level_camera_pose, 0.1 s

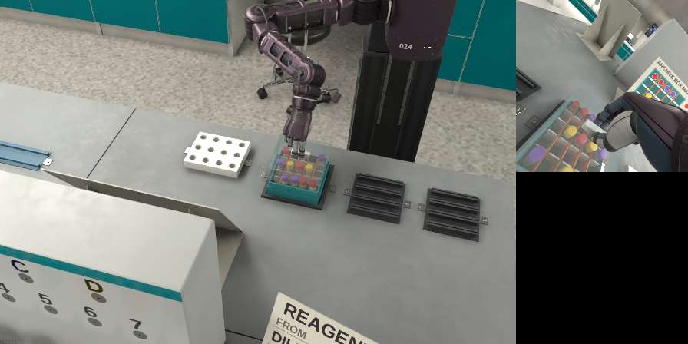R 108 1038 1083, 0 100 -4, -33 -4 -94, 7, tips 12 28 104, 20 47 106, 5 49 105, -9 35 47, -18 35 43. Base. Camera 1158, 0 72 70, 100 1 0
R527759521500600496467496406007t500500500i500500500m500500500r500500500l500500500 B500500500

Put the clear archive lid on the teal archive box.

R527761521500600496467496406000t502514495i499492497m500495498
